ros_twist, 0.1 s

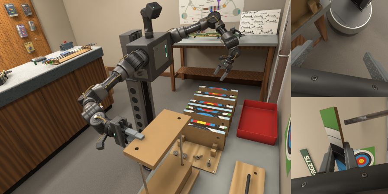R 450 -799 342, 100 -9 0, 0 0 -100, 20. L 500 216 125, -44 -30 -85, -57 82 0, 110. Base. Camera 761 -1162 785, -51 70 -50, 85 51 -14

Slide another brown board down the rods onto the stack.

right_twist: {linear: {x: 0.002, y: -0.004, z: -0.047}, angular: {x: 0.07, y: 0.01, z: 0.00}}
right_gripper: {position: 0.000}
left_twist: {linear: {x: 0.000, y: 0.000, z: 0.000}, angular: {x: 0.00, y: 0.00, z: 0.00}}
left_gripper: {position: 0.110}
cmd_vel: {linear: {x: 0.000, y: 0.000}, angular: {z: 0.00}}
